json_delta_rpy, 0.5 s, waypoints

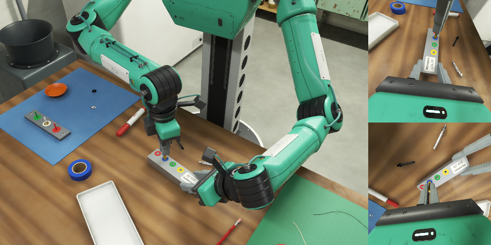R 610 141 61, 0 0 -100, 63 78 0, 5. L 640 238 22, -18 -77 -61, -97 23 0, 40. Camera 1120 484 734, -63 -35 -69, -49 87 0

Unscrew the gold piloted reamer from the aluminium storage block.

{"right": {"position": {"x": 0.1, "y": 0.1, "z": 0.2}, "rotation": {"roll": 0.1, "pitch": 0.1, "yaw": 64.0}, "grip": 0.00}, "left": {"position": {"x": -0.6, "y": 0.3, "z": -0.1}, "rotation": {"roll": 0.1, "pitch": 0.1, "yaw": 0.1}, "grip": 0.27}}
